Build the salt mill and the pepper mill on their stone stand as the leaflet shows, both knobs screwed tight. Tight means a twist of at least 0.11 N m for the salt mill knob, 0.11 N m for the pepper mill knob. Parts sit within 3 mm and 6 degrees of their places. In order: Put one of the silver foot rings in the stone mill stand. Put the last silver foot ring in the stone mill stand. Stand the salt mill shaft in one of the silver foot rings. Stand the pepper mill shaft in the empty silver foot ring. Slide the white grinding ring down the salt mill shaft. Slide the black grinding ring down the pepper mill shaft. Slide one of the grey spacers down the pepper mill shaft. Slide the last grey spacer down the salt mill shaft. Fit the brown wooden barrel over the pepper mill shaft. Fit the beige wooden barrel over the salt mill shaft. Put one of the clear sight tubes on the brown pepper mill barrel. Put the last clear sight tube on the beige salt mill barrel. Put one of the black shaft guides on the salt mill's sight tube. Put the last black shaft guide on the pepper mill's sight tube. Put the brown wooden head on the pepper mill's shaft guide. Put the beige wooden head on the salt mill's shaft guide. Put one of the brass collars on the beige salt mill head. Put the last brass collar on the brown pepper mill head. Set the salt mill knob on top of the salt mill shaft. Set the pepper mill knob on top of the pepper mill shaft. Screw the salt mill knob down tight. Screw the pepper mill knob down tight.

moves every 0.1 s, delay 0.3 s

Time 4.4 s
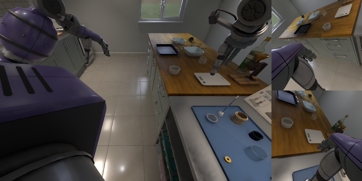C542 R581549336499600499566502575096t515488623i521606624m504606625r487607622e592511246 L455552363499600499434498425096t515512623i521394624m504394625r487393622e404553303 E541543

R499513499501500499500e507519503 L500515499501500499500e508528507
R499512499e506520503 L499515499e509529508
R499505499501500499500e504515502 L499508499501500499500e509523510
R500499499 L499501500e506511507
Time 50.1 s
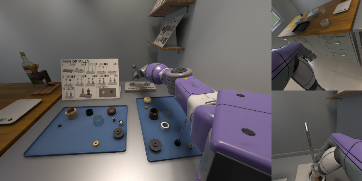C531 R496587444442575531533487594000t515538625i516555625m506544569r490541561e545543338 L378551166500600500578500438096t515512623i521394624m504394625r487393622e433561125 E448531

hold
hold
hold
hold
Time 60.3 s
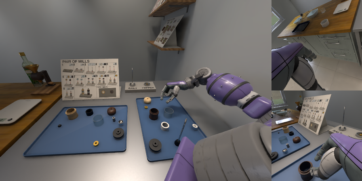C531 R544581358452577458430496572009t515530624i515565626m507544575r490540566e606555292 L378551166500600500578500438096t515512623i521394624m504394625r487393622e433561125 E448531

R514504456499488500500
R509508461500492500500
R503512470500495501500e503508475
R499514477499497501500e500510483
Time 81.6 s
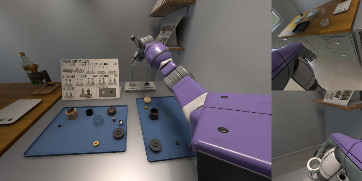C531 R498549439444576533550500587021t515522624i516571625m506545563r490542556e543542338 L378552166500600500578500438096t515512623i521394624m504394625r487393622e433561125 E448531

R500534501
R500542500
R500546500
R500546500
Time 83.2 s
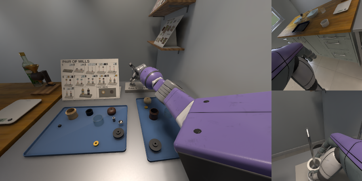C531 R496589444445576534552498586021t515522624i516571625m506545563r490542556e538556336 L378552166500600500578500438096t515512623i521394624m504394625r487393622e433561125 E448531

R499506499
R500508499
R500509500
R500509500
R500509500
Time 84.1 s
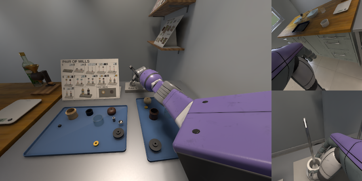C531 R496594444445576534552499586021t515521624i516571625m506545563r490542556e536558336 L378552166500600500578500438096t515512623i521394624m504394625r487393622e433561125 E448531

hold
hold
hold
hold
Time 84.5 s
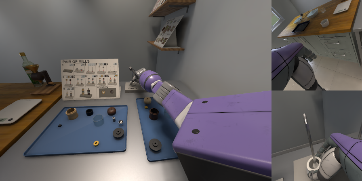C531 R496596444445577534552499586021t516521625i516571625m506545563r490542556e536558336 L378552166500600500578500438096t515512623i521394624m504394625r487393622e433561125 E448531

Rt501512498i500490498r500501499
Rt500504499i500497499r500501500
Rt500499500i500501500r500499500
Rt500498500i501501500r500499501
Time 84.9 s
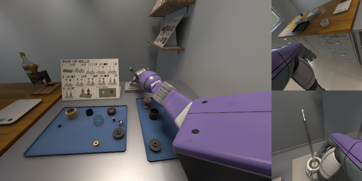C531 R496597444445577534552499586021t515521625i516571625m506545563r490542556e536558335 L378552166500600500578500438096t515512623i521394624m504394625r487393622e433561125 E448531

Rt500498500i501501500
R501499500t500498500i500502500
R503496499t500494500i500506500m500500502r500500501e509497501
R506491496i500506500m500499506r500499505
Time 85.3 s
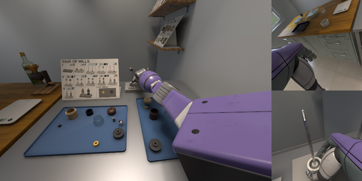C531 R496597444445577534552499586024t515519625i515573625m506545563r490542557e536558335 L378552166500600500578500438096t515512623i521394624m504394625r487393622e433561125 E448531

R511485493i500505500r500498506
R513480489m500500506r500498506
R508480484499499501500m500500506r500499505
R500483478499497500500
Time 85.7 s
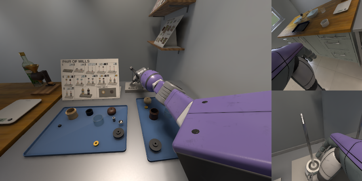C531 R498594443445577534552499585032t515514625i516578625m506544567r490541560e543557335 L378551166500600500578500438096t515512623i521394624m504394625r487393622e433561125 E448531

R488489470500495500500
R477494463500492500500m500500501
R469498459499488500500m500500501
R467500460499485500500
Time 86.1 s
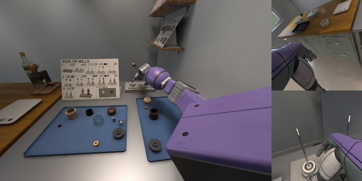C531 R500587436445577533551499586033t515513625i516579625m506544573r490540565e553557334 L378551166500600500578500438096t515512623i521394624m504394625r487393622e433561125 E448531

R467501460500483500500
R466501459500482501500
R465500459499481501500e506496499
R465500460499481500500e502497500
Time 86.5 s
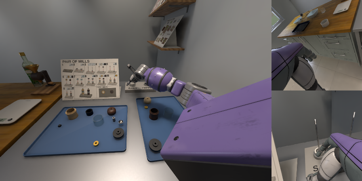C531 R487585417440577522534499594034t515513625i516580625m506544574r490540566e563556331 L378551166500600500578500438096t515512623i521394624m504394625r487393622e433561125 E448531

R465500460500482500500e499500500
R466501460500482500500
R466501460500482500500
R466500460500482501500
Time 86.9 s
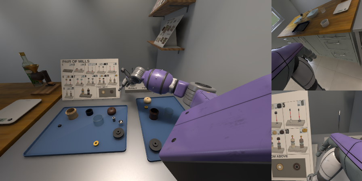C531 R472585399436577506508499600034t515513625i516580625m506544574r490540566e565555331 L378551166500600500578500438096t515512623i521394624m504394625r487393622e433561125 E448531

R465501460499483501500
R466502461499485500500
R468506467500489500500
R471511473500493500500
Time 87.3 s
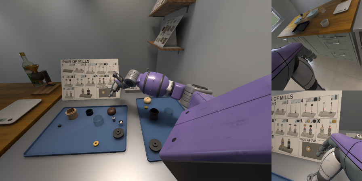C531 R458586381437577489482499598034t515513625i516580625m506544574r490540566e561559331 L378552166500600500578500438096t515512623i521394624m504394625r487393622e433561125 E448531

R477514481500496500500
R482513489
R488511494500499501500e491506500
R493507497
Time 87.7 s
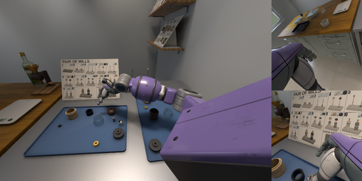C531 R444589367439577480468499595034t515513625i516580625m506544574r490540566e553565331 L378552166500600500578500438096t515512623i521394624m504394625r487393622e433561125 E448531

R498503499500500500500
hold
R500501500
hold
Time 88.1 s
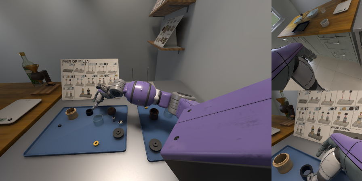C531 R440593365439576479466499594034t515513625i516580625m506544574r490540566e550567331 L378551166500600500578500438096t515512623i521394624m504394625r487393622e433561125 E448531

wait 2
R498503499
R494508498
R490514496
R487517495
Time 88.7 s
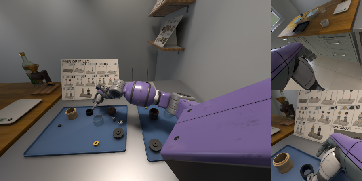C531 R440594365439577479467499594034t515513625i516580625m506544574r490540566e550567331 L378551166500600500578500438096t515512623i521394624m504394625r487393622e433561125 E448531

R487517495
R489514497
R493509498
R495506498
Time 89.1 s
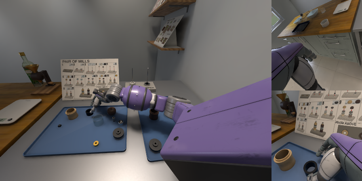C531 R435600363439577479466499594034t515513625i516580625m506544574r490540566e545572329 L378551166500600500578500438096t515512623i521394624m504394625r487393622e433561125 E448531

hold
hold
hold
Rt500506500i500495501
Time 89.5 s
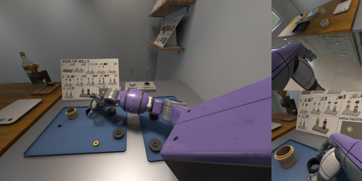C531 R432603362439577479466499594034t515513625i516580625m506544574r490540566e543573329 L378551166500600500578500438096t515512623i521394624m504394625r487393622e433561125 E448531

Rt500511500i500490501
Rt500504500i500496500
Ri500498500
Rt500501499i500496499
Rt500507499i500490499m500500499r500500499
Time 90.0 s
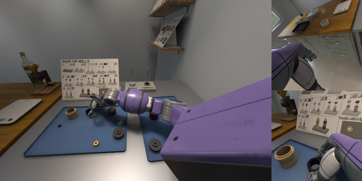C531 R432603362439577479467499594024t515519625i516573626m506544574r490540566e543573329 L378551166500600500578500438096t515512623i521394624m504394625r487393622e433561125 E448531

Rt501513498i501486497m500500497r500500497
Rt501515497i502485496
Rm500500497r500500497
Rt501515497i502485497m500500497r500500497
Ri501486497m500500497
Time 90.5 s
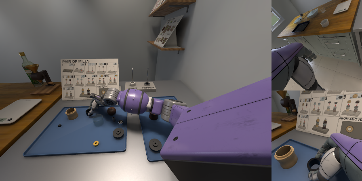C531 R432603362439577479467499594022t515520624i515571626m506544573r490540565e543573329 L378551166500600500578500438096t515512623i521394624m504394625r487393622e433561125 E448531

R500499500m500500497r500500497
R500495500
R500490500i501485496m500500497r500501497
R501487501
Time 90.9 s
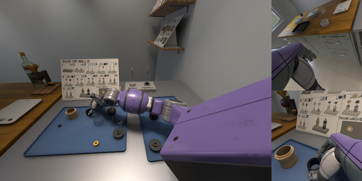C531 R432603362439577479467499594021t515521624i516570626m506544569r490540561e543573329 L378551166500600500578500438096t515512623i521394624m504394625r487393622e433561125 E448531

R502488502m500500497r500501498
R508488507
R515487513500501500500m500501498r500501499
R523485520500502500500
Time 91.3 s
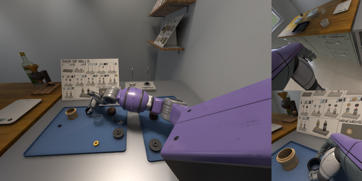C531 R433599362439577479467499594021t515521624i514570625m506544566r490541557e543572330 L378551166500600500578500438096t515512623i521394624m504394625r487393622e433561125 E448531

R530482525500504500500e522481505
R534480529500507500500m500501499r500501499e525479504
R536479531500509500500
R537480531500511500500
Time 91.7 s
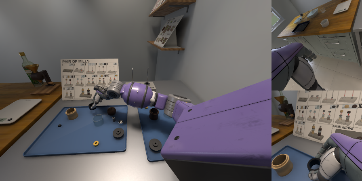C531 R439594367439577480468499595022t515521624i514570625m506545564r490542556e548568331 L378551166500600500578500438096t515512623i521394624m504394625r487393622e433561125 E448531

R538480531500514500500
R537480530500515500500
R537479531500515500500
R538479531500516500500
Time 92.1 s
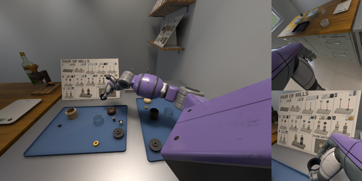C531 R456584382436576490483499599022t515521624i514570625m506546563r490543556e560558332 L378551166500600500578500438096t515512623i521394624m504394625r487393622e433561125 E448531

R537480531500516500500
R536480531500515500500
R537479531500516500500e506487500
R537479530500516499500e504489500
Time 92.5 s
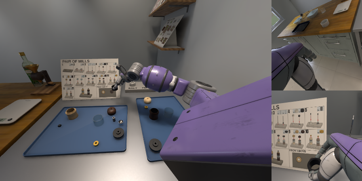C531 R472575396435576505506499600022t515521624i514570625m506546563r490543555e566552331 L378551166500600500578500438096t515512623i521394624m504394625r487393622e433561125 E448531

R537479531501516499500e501491501
R536480531500515500500
R536480531500515500500
R537479531500516500500
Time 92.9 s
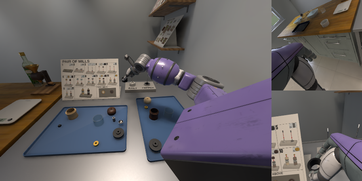C531 R488567411439577520529499596022t515521624i514570625m506546563r490543555e568547331 L378551166500600500578500438096t515512623i521394624m504394625r487393622e433561125 E448531

R537479531501516500500t500515497
R536480531501514499500
R535480531500512499500
R533483529500509500500
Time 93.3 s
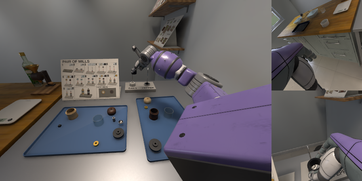C531 R504558425444576533550500586022t515521624i514570625m506546563r490543555e565546333 L378552166500600500578500438096t515512623i521394624m504394625r487393622e433561125 E448531

R532487528501507500500
R527493524
R521500519501502499500
R514510513
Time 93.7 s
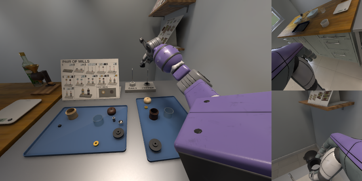C531 R518551436450577540562500578022t513521624i514570625m506546563r490543555e558545335 L378552166500600500578500438096t515512623i521394624m504394625r487393622e433561125 E448531

R507519507
R502528503
R501534501501501500500
R500542500e513514495
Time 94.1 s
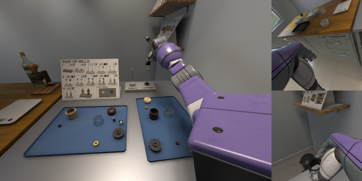C531 R528552445452577542565499576022t513521624i514570625m506546563r490543555e553543337 L378552166500600500578500438096t515512623i521394624m504394625r487393622e433561125 E448531

R500547500
R500545499
R499540499
R500533500
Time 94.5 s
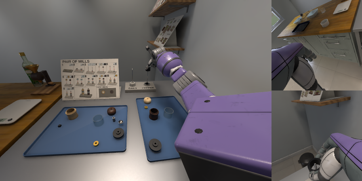C531 R528568446452576544566498575022t513521624i514570625m506546563r490543555e557549335 L378551166500600500578500438096t515512623i521394624m504394625r487393622e433561125 E448531

R500525500
R500518499
R500511500
R500505500
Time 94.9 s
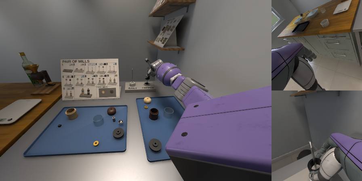C531 R528585446452576544566498575022t513521624i514570625m506546563r490543555e557554334 L378551166500600500578500438096t515512623i521394624m504394625r487393622e433561125 E448531

Rt503515497
hold
hold
R501500500499500501500
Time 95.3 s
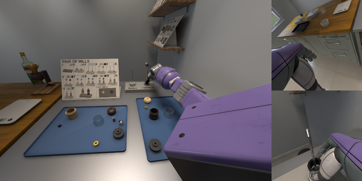C531 R528589446452576544566498575022t513521624i514570625m506546563r490543555e557555333 L378551166500600500578500438096t515512623i521394624m504394625r487393622e433561125 E448531

R501500500499500502500
R500502500499500502500
R501503500
R501505500500500501500
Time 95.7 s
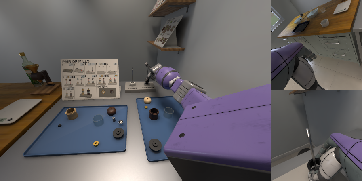C531 R528589446452576543566500575022t514521624i514570625m506546563r490543555e557555333 L378551166500600500578500438096t515512623i521394624m504394625r487393622e433561125 E448531

R501507500
R500509500
R500509500
R500508500
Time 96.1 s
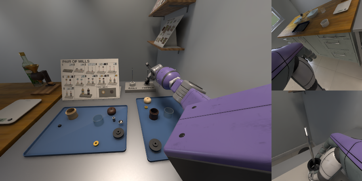C531 R529591446450575543566501575022t514521624i514570625m506546563r490543555e556556333 L378551166500600500578500438096t515512623i521394624m504394625r487393622e433561125 E448531

R500508500
R500507500
R500505500
hold
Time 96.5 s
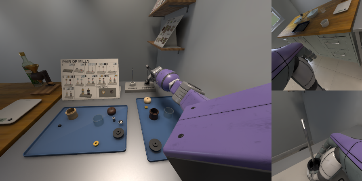C531 R529594446450575543566501575022t514521624i514570625m506546563r490543555e555557333 L378551166500600500578500438096t515512623i521394624m504394625r487393622e433561125 E448531

hold
hold
R500500500t500508499i501493499
Rt500501500i500499500
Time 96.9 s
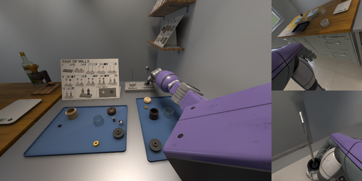C531 R529596446450575543566501575022t514521624i514570625m506546563r490543555e555558333 L378551166500600500578500438096t515512623i521394624m504394625r487393622e433561125 E448531

Rt500499500i500501500
Rt500498500i500501500
Rt500498500i500502500
R501499499t500497500i500503500
R503496497t501494500i501508500m500499504r500499504
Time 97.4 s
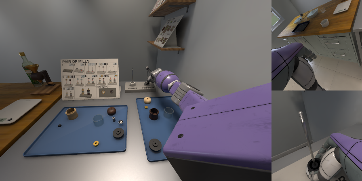C531 R528596446450575543566501575025t514519624i514572626m506546563r490543555e555558333 L378551166500600500578500438096t515512623i521394624m504394625r487393622e433561125 E448531

R506491495t501496500m500499506r500499505
R511485491r500499506
R516479485500499500500m500500506r500499506
R520477476500497500500m500499505r500499505e550464485
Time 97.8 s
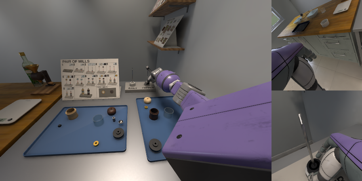C531 R530594445450575543566501575033t514514624i515579626m506545566r490542559e558557333 L378551166500600500578500438096t515512623i521394624m504394625r487393622e433561125 E448531

R521478466500494500500m500499505r500499504
R518486458500490500500e542417478
R515493452499486500500e525417477
R518499452498484500500
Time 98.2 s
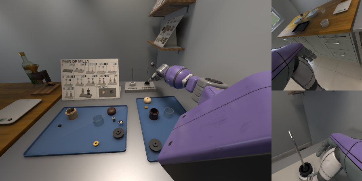C531 R537586437449575542564500577033t515514624i515580626m506544572r490541565e571550329 L378551166500600500578500438096t515512623i521394624m504394625r487393622e433561125 E448531

R516500456499482500500
R514504459499481500500
R513502461499480500500
R511501462499480500500
